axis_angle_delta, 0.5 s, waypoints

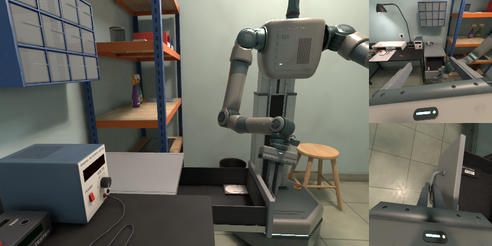R 580 -222 631, 39 -22 -89, 1 -97 24, 13. L 666 73 1102, -3 -95 -32, -99 -1 12, 128. Camera 1278 -481 1076, -97 -8 -24, -8 100 -2

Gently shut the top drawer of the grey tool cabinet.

right position: 0.0 -19.5 0.0; rotation: -0.12 -0.38 -0.92 0.5; gripper: 0.0
left position: 0.0 -0.1 0.0; rotation: 0.49 -0.83 -0.28 0.1
